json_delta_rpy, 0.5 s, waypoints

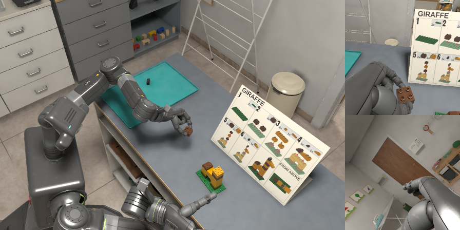R 451 -446 424, 99 -11 6, -12 -99 10, 96, tips 15 -12 123, 21 106 124, 4 106 125, -13 107 122, -28 104 102. L 571 32 157, 39 -49 -78, -78 -63 0, 15, tips 15 -26 124, 15 -67 125, 7 -45 62, -10 -42 56, -22 -42 51. Base. Camera 220 -716 1174, 24 62 -75, 94 -35 0

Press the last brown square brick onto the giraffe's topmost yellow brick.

{"right": {"position": {"x": -0.2, "y": -0.4, "z": 0.0}, "thumb": {"thumb_x": 0.0, "thumb_y": 0.1, "thumb_z": 0.0}}, "left": {"position": {"x": 34.3, "y": -151.1, "z": 7.9}, "rotation": {"roll": 0.1, "pitch": -0.2, "yaw": -20.4}, "grip": 0.00, "thumb": {"thumb_x": 1.1, "thumb_y": -13.1, "thumb_z": -3.4}, "index": {"index_x": 1.9, "index_y": 13.6, "index_z": -3.5}, "middle": {"middle_x": 0.0, "middle_y": 0.0, "middle_z": -0.1}, "ring": {"ring_x": -0.1, "ring_y": -0.2, "ring_z": -0.1}, "little": {"little_x": 0.3, "little_y": 0.0, "little_z": -0.1}}, "base": {"forward": -0.1, "left": 0.2, "turn_left": 0.0}}
